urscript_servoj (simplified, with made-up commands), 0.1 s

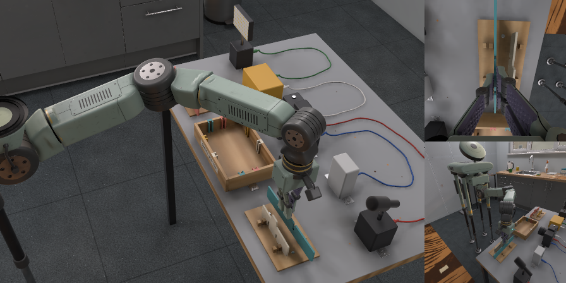R joints -14 104 89 65 78 96 28, 820 -208 85, -1 0 -100, -98 -17 1, 3. Torso joints 583. Camera 453 -882 1029, 19 69 -70, 97 -25 2
servoj([-0.2483, 1.8064, 1.5610, 1.1418, 1.3554, 1.6801, 0.4903])
rq_move(249)
set_torso([0.583])

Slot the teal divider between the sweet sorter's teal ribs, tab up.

servoj([-0.2337, 1.8447, 1.5408, 1.1015, 1.3344, 1.7224, 0.5071])
rq_move(254)
